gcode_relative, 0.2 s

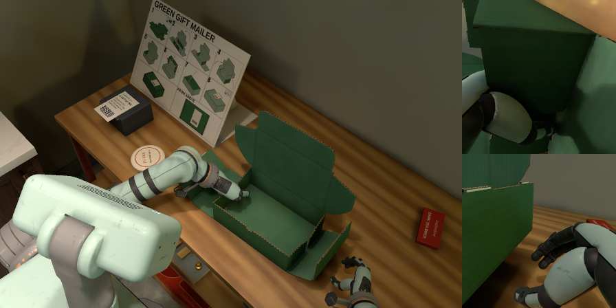R 525 -168 855, 17 67 -72, 98 -3 20, 36, tips 13 15 104, 18 63 105, 3 63 105. L 550 163 836, 59 0 -81, -7 100 -5, 0, tips 10 -30 104, 17 -40 105, 2 -40 103. Base. Camera -9 -312 1865, 48 44 -76, 66 -75 -1

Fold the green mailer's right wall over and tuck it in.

T1 G91 G1 X-0.6 Y13.7 Z-5.9 A-0.3 B0.4 C0.4 S35.5
